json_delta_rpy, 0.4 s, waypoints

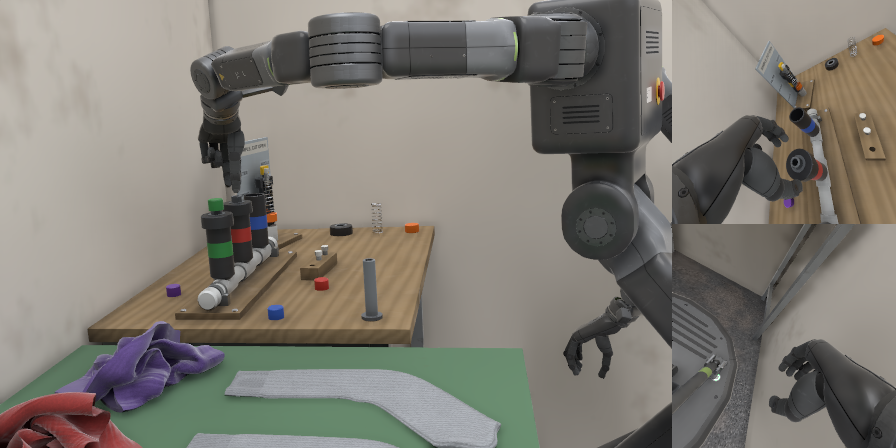R 59 -280 477, 0 0 -100, 100 0 0, 40, tips 15 20 124, 21 74 126, 4 75 125, -12 75 122, -28 77 109. L 564 303 994, 1 0 -100, -67 74 0, 60, tips 15 -9 125, 24 -84 125, 6 -84 126, -10 -40 65, -21 -39 58. Base. Camera -281 1353 1180, 51 -84 -20, -86 -51 -6

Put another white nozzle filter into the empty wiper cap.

{"right": {"position": {"x": 0.1, "y": -0.1, "z": -0.1}, "thumb": {"thumb_x": 0.1, "thumb_y": -0.3, "thumb_z": 0.0}, "index": {"index_x": 0.0, "index_y": 0.2, "index_z": 0.0}, "ring": {"ring_x": 0.0, "ring_y": -0.2, "ring_z": 0.0}, "little": {"little_x": 0.1, "little_y": -0.1, "little_z": 0.0}}, "left": {"position": {"x": -31.1, "y": -39.9, "z": -25.3}, "rotation": {"roll": 0.2, "pitch": 0.4, "yaw": 11.1}, "grip": 0.34, "thumb": {"thumb_x": 0.0, "thumb_y": -13.8, "thumb_z": 0.1}, "index": {"index_x": 0.0, "index_y": 17.0, "index_z": 0.1}, "middle": {"middle_x": 0.8, "middle_y": 16.4, "middle_z": 0.1}, "ring": {"ring_x": -0.1, "ring_y": -0.1, "ring_z": -0.1}, "little": {"little_x": 0.4, "little_y": -0.1, "little_z": 0.2}}, "base": {"forward": 0.0, "left": -0.1, "turn_left": 0.0}}
